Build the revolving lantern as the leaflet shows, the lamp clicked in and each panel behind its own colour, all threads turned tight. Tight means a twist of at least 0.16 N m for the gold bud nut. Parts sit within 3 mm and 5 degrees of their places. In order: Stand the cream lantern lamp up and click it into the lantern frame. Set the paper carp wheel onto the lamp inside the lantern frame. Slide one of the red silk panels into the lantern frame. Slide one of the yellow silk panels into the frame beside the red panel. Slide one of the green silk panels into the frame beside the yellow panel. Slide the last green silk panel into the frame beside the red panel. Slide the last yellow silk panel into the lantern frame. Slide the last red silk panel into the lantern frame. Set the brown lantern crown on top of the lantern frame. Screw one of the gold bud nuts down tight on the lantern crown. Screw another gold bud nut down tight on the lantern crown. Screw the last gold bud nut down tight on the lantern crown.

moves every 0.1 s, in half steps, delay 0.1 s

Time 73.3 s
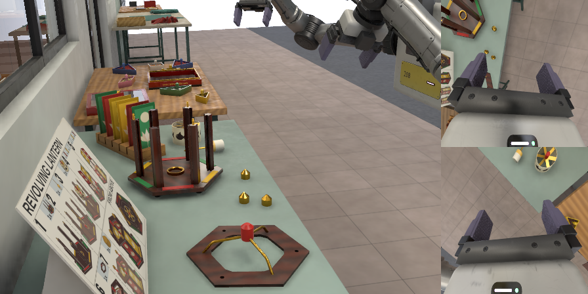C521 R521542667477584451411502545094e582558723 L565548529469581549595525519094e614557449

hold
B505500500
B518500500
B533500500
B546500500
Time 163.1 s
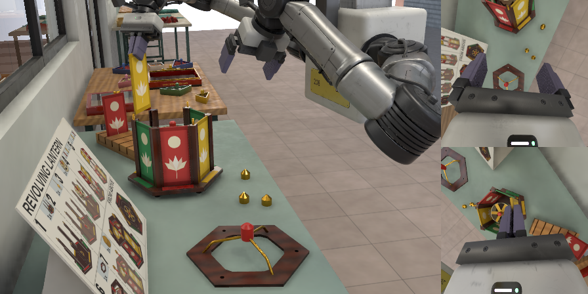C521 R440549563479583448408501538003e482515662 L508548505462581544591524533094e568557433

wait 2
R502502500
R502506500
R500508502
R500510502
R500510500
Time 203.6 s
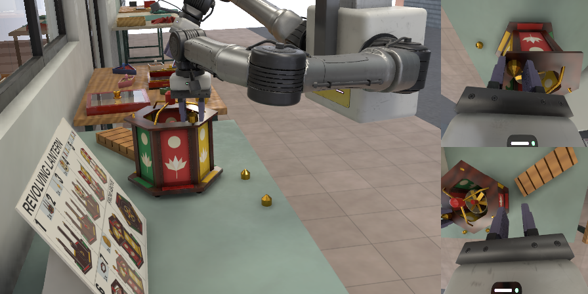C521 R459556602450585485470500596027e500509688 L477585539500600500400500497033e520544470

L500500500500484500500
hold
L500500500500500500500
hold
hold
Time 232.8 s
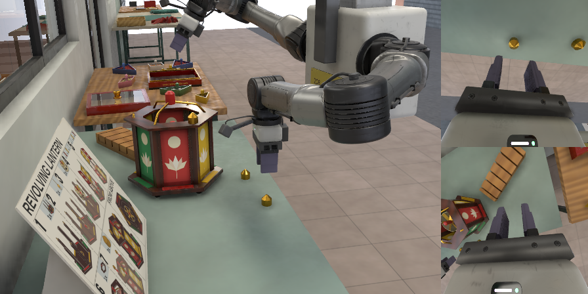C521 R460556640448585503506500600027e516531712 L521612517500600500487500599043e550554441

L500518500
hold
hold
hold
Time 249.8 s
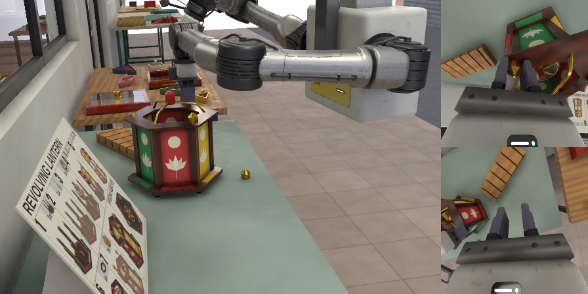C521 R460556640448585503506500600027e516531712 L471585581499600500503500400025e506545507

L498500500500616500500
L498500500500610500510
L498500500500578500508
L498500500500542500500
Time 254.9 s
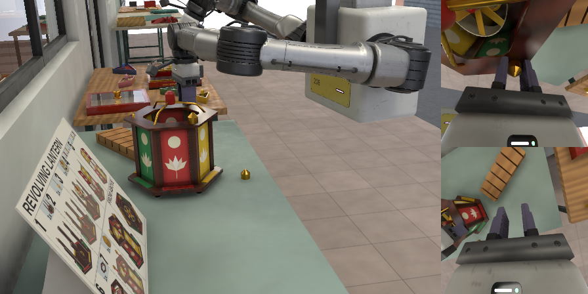C521 R460556640448585503506500600027e516531712 L471585581500600500473500596025e506538508

L500500498500616500500
L500498498500616500500
L500500498500616500500
L498500498498616500500
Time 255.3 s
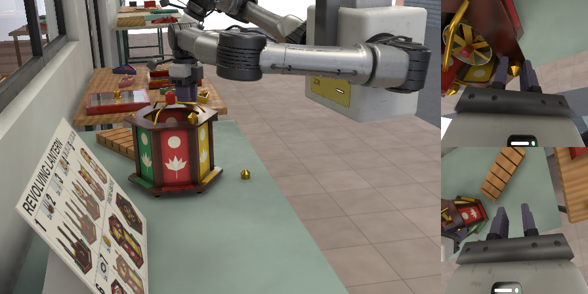C521 R460556640448585503506500600027e516531712 L471585581500600500557500582025e506541507

L498500498498616500500
L498500498500616500500
L498500498500616500500
L498500498500616500500
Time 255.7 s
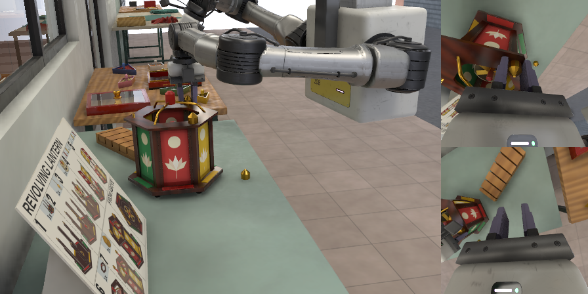C521 R460556640448585503506500600027e516531712 L471585581500600499600500510025e506542508

L496500497500616500500
L496500497498616500500
L496500497498616500500
L496500497500616500500
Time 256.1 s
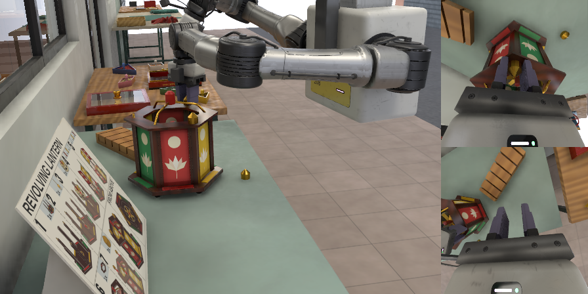C521 R460556640448585503506500600027e516531712 L471585581499600500572500430025e506544507

L496500497500616500500
L496500497500616500500
L496500499500616500500
L496500499500616500500
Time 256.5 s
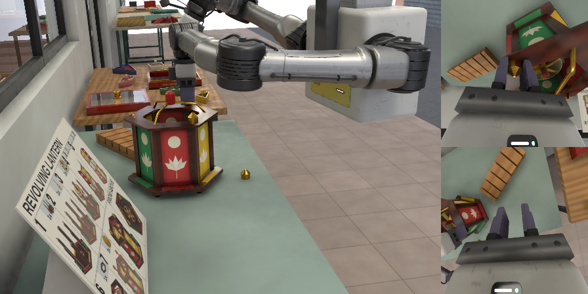C521 R460556640448585503506500600027e516531712 L471585581500600500492500400025e506545507

L496500499500616500500
L496500499500610500510
L496500499500576500508
L498498500500542502500
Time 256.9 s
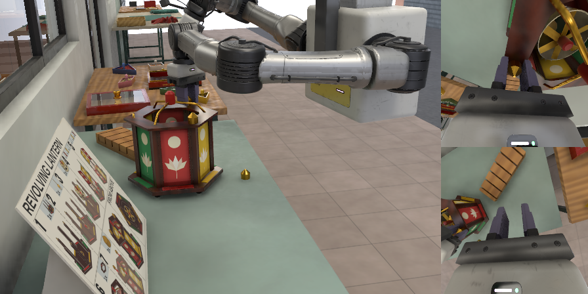C521 R460556640448585503506500600027e516531712 L471585581500600500422500438025e506546507

hold
L498500500500504500500
hold
hold
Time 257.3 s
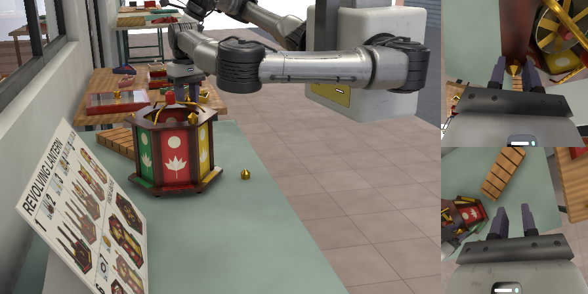C521 R460556640448585503506500600027e516531712 L471585581500600500415500447033e506546507

L500500502
hold
hold
hold
L500500500500452500500
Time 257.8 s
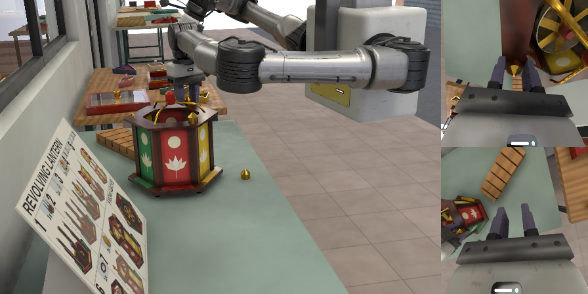C521 R460556640448585503506500600027e516531712 L471585581500600500415500447033e506546507

L500500500500404500500
L500500500500386500500
L500498500500384500500
L500498500500382500500
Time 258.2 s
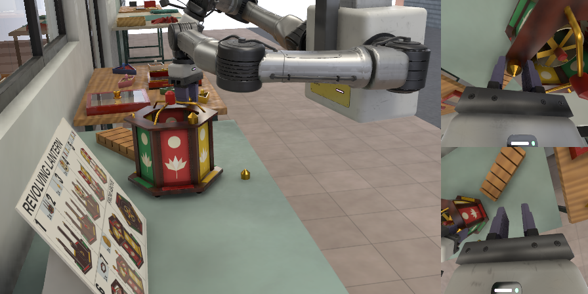C521 R460556640448585503506500600027e516531712 L471585581500600500456500410033e506546507

L500500500500382500500
L500500500500384502500
L500500500500386502500
L500500500502384500500
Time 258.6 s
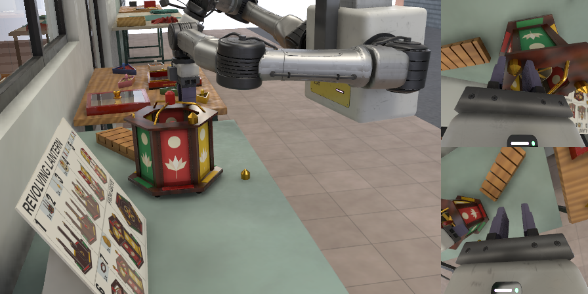C521 R460556640448585503506500600027e516531712 L471585581499600499542500409033e506544507

L500500498502384500500
L500500498500384500500
L500500500500384500500
L500500500500384500500
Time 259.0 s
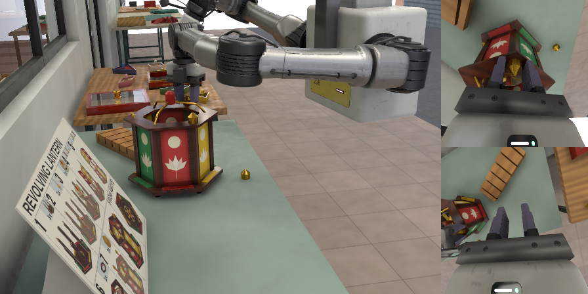C521 R460556640448585503506500600027e516531712 L471585581499600499596500473033e506543507

L500500500500384500500
L500500500500384500500
L500500500500384500500
L500498500500384500500
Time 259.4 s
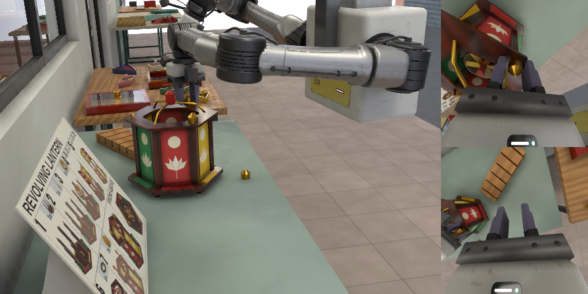C521 R460556640448585503506500600027e516531712 L471585581500600499582500557033e506542508

L500498500500384500500
L500500500500384500500
L500502500500384500500
L500500500500384502500
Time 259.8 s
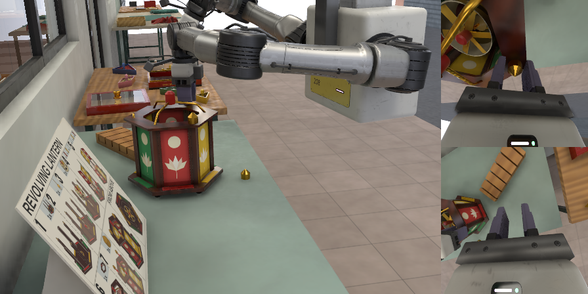C521 R460556640448585503506500600027e516531712 L471585581501600500510500600033e506540507

L500498500500384500500
L500498500500384500500
L500500500500384500500
L502500500500384500500
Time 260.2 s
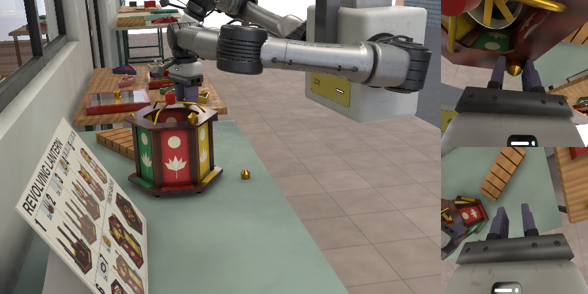C521 R460556640448585503506500600027e516531712 L471585581500600500430500572033e507537507

L500500500500390500487
L500500500500422500500
L500500500500458500500
L500500500500484500500
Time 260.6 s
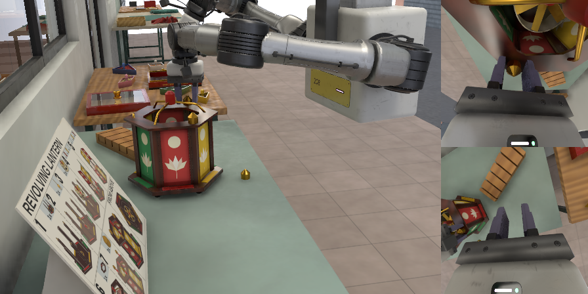C521 R460556640448585503506500600027e516531712 L471585581500600500400500504033e507534508

L500500500500496500500
hold
hold
hold
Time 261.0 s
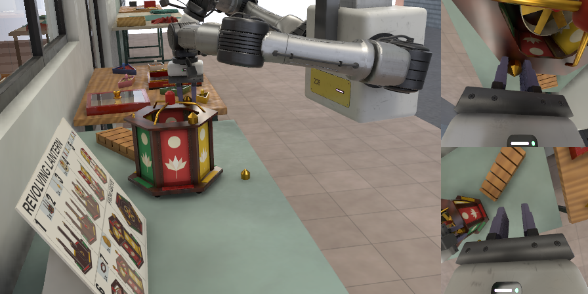C521 R460556640448585503506500600027e516531712 L471585581500600500400500497025e507534508

hold
L498500500500548500500
L498500500500596500500
L500500500500614500500
L500500500500616500500
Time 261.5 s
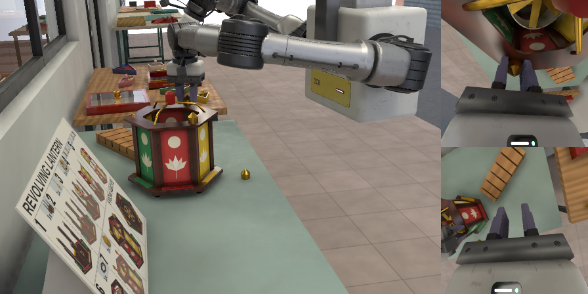C521 R460556640448585503506500600027e516531712 L471585581500600500405500531025e507535508

L500500500500616500500
L500500500500616500500
L500500498500616500500
L500500498500618500500
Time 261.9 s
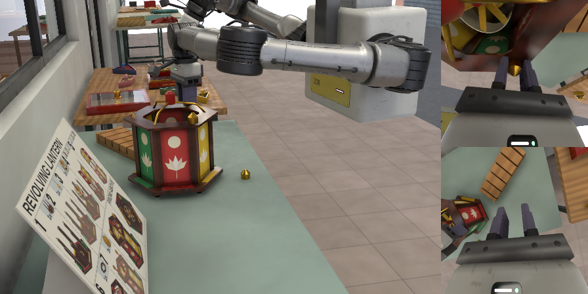C521 R460556640448585503506500600027e516531712 L471585581500600500462500593025e506538507

L500500498500618500500
L500500498498616500500
L500500498498616500500
L500500498500616500500
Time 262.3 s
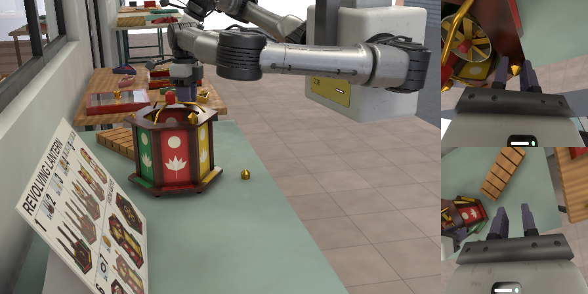C521 R460556640448585503506500600027e516531712 L471585581500600499547500588025e506541508

L499500496500616500500
L499500496500616500500
L499500496498616500500
L499500496498616500500
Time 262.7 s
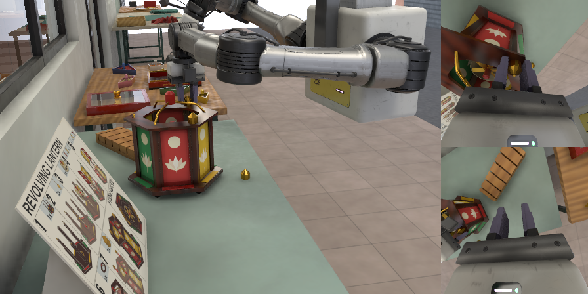C521 R460556640448585503506500600027e516531712 L471585581500600500598500521025e506542507

L498500498500616500500
L498500498500616500500
L496500497500616500500
L496500497498616500500
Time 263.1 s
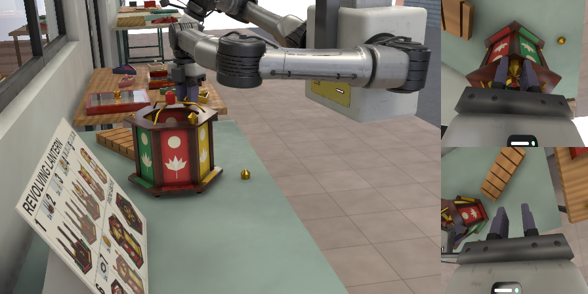C521 R460556640448585503506500600027e516531712 L471585581499600500579500438025e506544507

L496500497498616500500
L496500497500616500500
L496500499500616500500
L498500500500616500500
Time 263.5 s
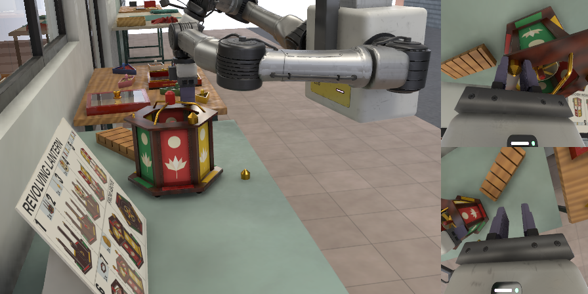C521 R460556640448585503506500600027e516531712 L471585581500600500503500400025e506545507

L498500498500616500500
L498500498500610500510
L498500498500578500508
L498500498500542500500
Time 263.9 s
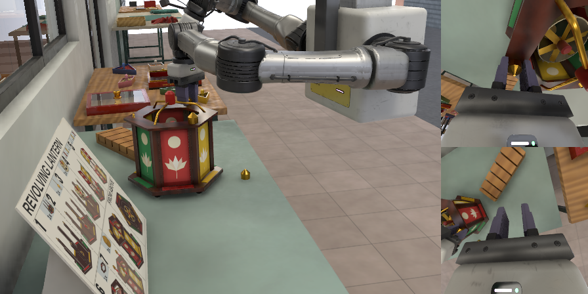C521 R460556640448585503506500600027e516531712 L471585581500600500427500432025e506546507

L498500498500516500500
hold
hold
hold
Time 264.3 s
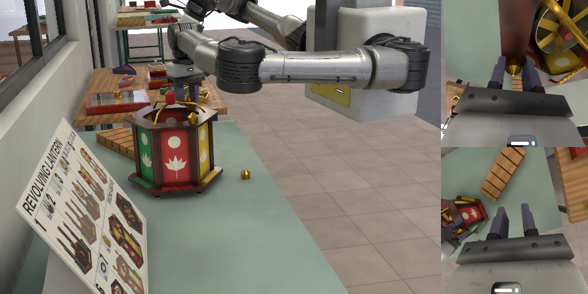C521 R460556640448585503506500600027e516531712 L471585581500600500415500447033e506546507

hold
hold
L500500500500452500500
L500500502500404500500
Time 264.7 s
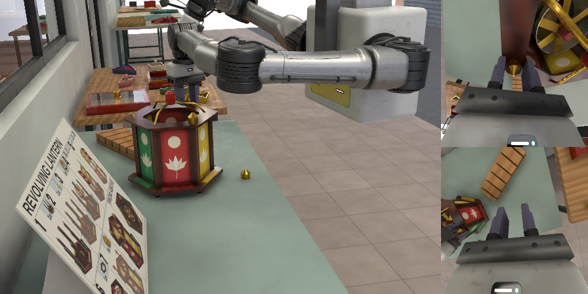C521 R460556640448585503506500600027e516531712 L471585581500600500418500443033e506546507

L500500502500386500500
L500500500500384500500
L500500500500384500500
L500500500500384500500
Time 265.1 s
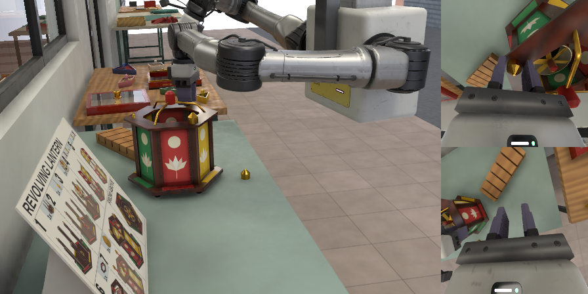C521 R460556640448585503506500600027e516531712 L471585581500600500488500401033e506545507

L500500500500384502500
L500500500500384502500
L500498500500384500500
L500498498500384500500
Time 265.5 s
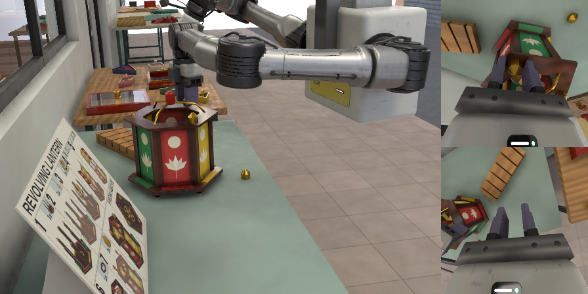C521 R460556640448585503506500600027e516531712 L471585581499600499568500427033e506544507

L500500498500384500500
L500500500502384500500
L500500500502384500500
L500500500500384500500
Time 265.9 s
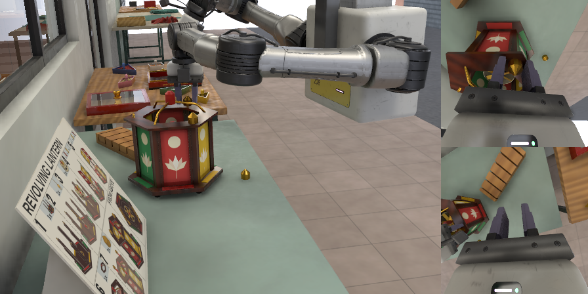C521 R460556640448585503506500600027e516531712 L471585581500600499600500505033e506543507

L500500500500384500500
L500500500500384500500
L500500500500384500500
L500500500500384500500
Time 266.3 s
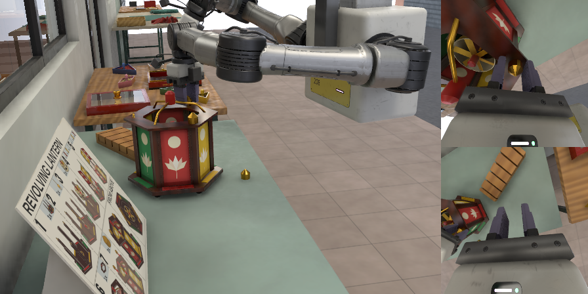C521 R460556640448585503506500600027e516531712 L471585581500600500560500580033e506541507

L502500500500384500500
L502500500500384500500
L500500500500384500500
L500498500500382500500
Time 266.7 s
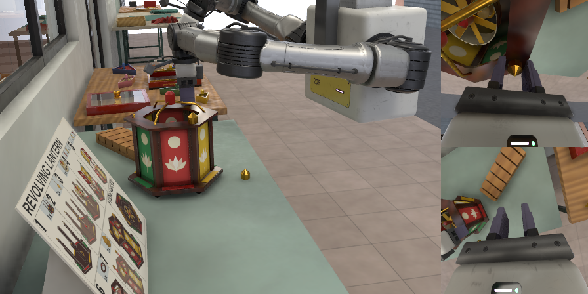C521 R460556640448585503506500600027e516531712 L471585581501600500478500597033e506539507

L500498500500384500500
L500500500500384500500
L500500500500384500500
L500500500500390500485
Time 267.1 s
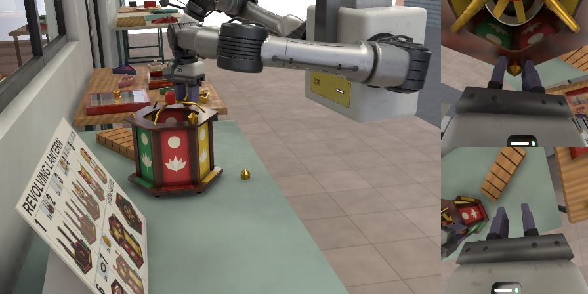C521 R460556640448585503506500600027e516531712 L471585581500600500411500545033e507536507

L500500500500422500500
L500500500500458500500
L500500500500484500500
hold
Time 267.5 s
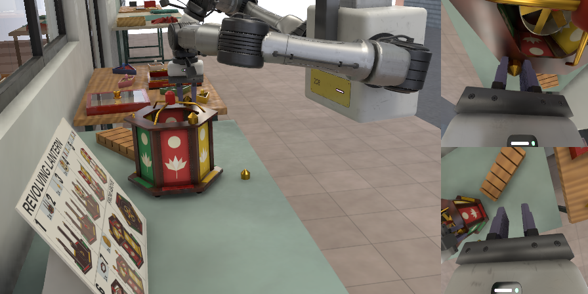C521 R460556640448585503506500600027e516531712 L471585581500600500400500497025e507534507

L500500500500500500500
hold
L500500500500500500504
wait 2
L500502500500544500500
L500504500500586500500
L500504500500602500500
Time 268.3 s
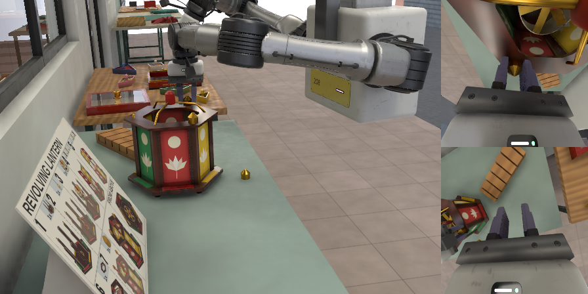C521 R460556640448585503506500600027e516531712 L471585581500600500400500509025e507535507

L500504500500604500500
L500504500500604500500
L500504500498604500500
L500504500498604500500
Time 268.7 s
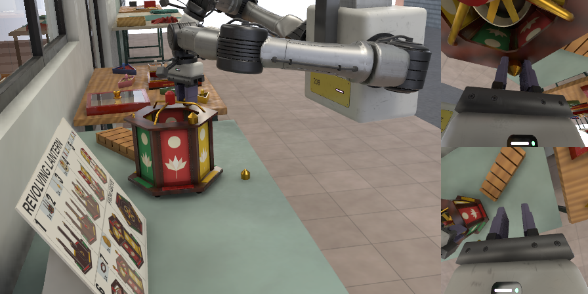C521 R460556640448585503506500600027e516531712 L471585581500600500435500576025e507537507

L500504498500604500500
L502504498500604500500
L500504498498606500500
L500504498498606500500
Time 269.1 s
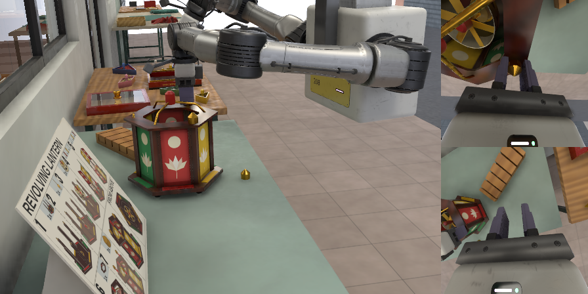C521 R460556640448585503506500600027e516531712 L471585581500600500506500600025e506540507

L501504496498600500500
L501504496498574500500
L501504496498548500500
L501504496498536500500
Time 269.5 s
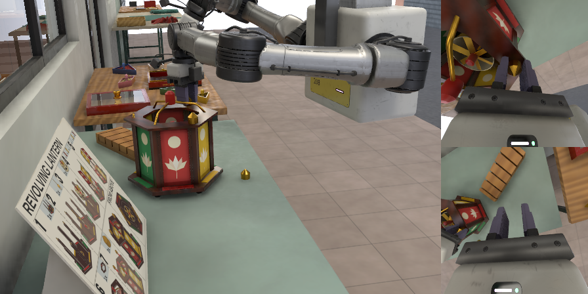C521 R460556640448585503506500600027e516531712 L471585581500600500568500573025e506541508

L501504496500532500500
L501504496500532500500
L501504496498532500500
L499504496498524500500
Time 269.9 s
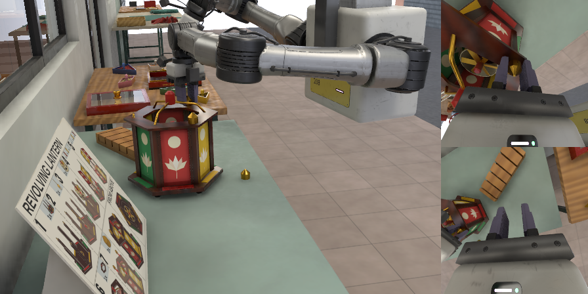C521 R460556640448585503506500600027e516531712 L471585581500600500584500554025e506542507

L499504496498516500500
L500500498500498500500
hold
hold
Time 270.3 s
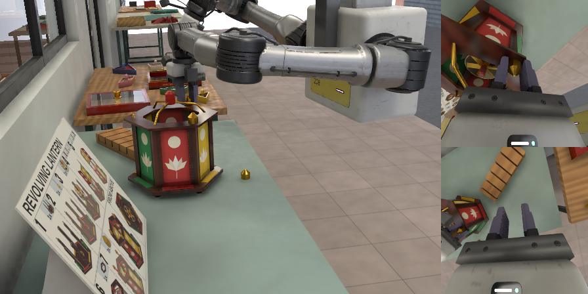C521 R460556640448585503506500600027e516531712 L471585581500600499589500546025e506542508

hold
hold
L500502500500516500500
L500504500500534500500
L500504500500544500500
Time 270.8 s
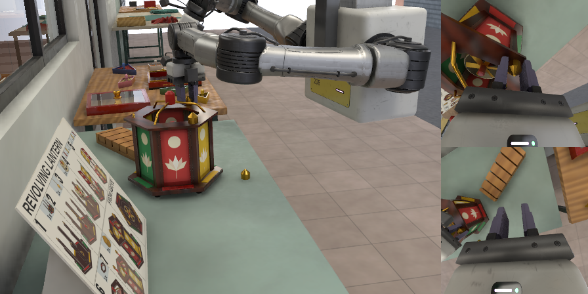C521 R460556640448585503506500600027e516531712 L471585581500600500590500543025e506542508

L500504498500544500500
L500504498500536500500
L500502500500524500500
L500502500500512500500
